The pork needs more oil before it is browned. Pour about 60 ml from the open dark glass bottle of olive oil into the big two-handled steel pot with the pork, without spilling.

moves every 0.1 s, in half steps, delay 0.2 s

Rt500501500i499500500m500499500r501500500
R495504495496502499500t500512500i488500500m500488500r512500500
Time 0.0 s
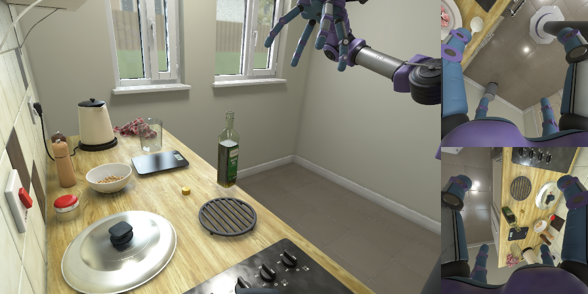C522 R559502434474593476404475508195t500390679i609500679m500609679r391500679 L688510271500600500444500583195t500610679i610500679m500390679r390500679

R487508487493504496500
R471520468484508488500t500510499i489500499m500489499r511500499
R456532452476516482500t500506499i490500499m500490499r510500499
R437546436466522478500t500505500i489500500m500489500r511500500
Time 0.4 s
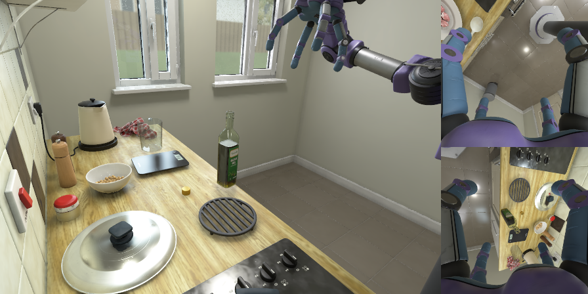C522 R557504432475593473403478511177t500402679i598500679m500598679r402500679 L688510272500600500444500583195t500610679i610500679m500390679r390500679

R423556428461528474500t500506500i488500500m500488500r512500500
R420560423457532473500t500507500i487500500m500487500r513500500
R418560421455536473500t500508500i495500500m500495500r505500500
R416562420453536474500t500508500i495500500m500495500r505500500
